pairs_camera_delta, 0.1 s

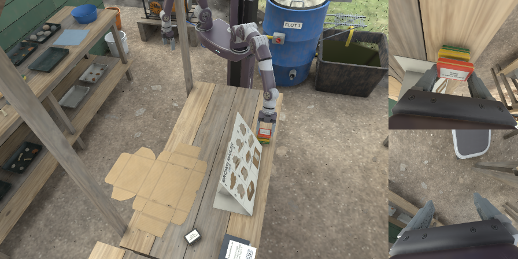R -185 -619 2016, 5 66 75, 61 58 -55, 94. L 397 18 1542, -4 91 41, 96 14 -22, 71. Base. Camera 1288, -8 -64 -76

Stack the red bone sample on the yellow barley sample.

R: position x=+0 y=+0 z=+0 | L: position x=+0 y=+11 z=+8 rotation rx=-0.1 ry=+0.0 rz=+0.0 grip=-8 | base forward=+0 left=+0 turn_left=+0.0
